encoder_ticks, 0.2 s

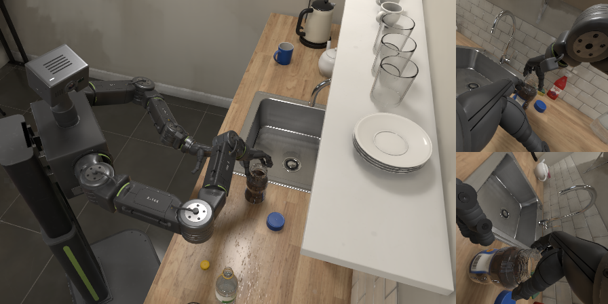R joints 92 57 -91 109 51 -73 33, 579 -277 152, 12 -40 -91, 96 27 0, 77, tips 13 -5 104, 18 84 106, 3 85 106, -11 84 102, -23 81 89. L joints 68 15 -87 111 9 -43 142, 443 -207 160, -8 -94 -34, -100 9 0, 81, tips 11 31 90, 18 -110 90, 3 -111 91, -11 -111 88, -26 -104 71. Torso joints 759. Camera 60 -933 1184, 34 57 -75, 88 -48 4
3099,2698,1012,3285,2624,1216,2427,77,13,-5,104,18,84,106,3,85,106,-11,84,102,-23,81,89,2819,2223,1062,3311,2148,1561,3660,81,11,31,90,18,-110,90,3,-111,91,-11,-111,88,-26,-104,71,759

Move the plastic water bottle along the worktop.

3107,2702,1017,3285,2637,1216,2411,73,13,-4,104,18,82,106,3,83,106,-11,83,102,-24,83,89,2819,2223,1062,3311,2148,1561,3660,81,11,31,89,18,-110,89,3,-111,91,-11,-111,88,-26,-105,70,759
